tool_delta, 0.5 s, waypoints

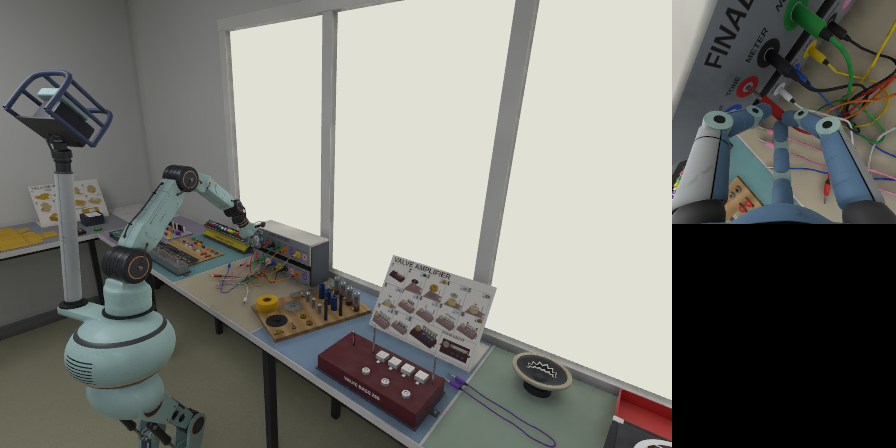R -386 703 1768, 37 87 32, -47 47 -75, 11, tips 0 -25 147, 6 3 144, -9 0 144. Base. Camera 857, 1 31 95, 100 -2 0

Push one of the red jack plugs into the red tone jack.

R500498496511504504489t500500500i491499496m510499495 B500500500
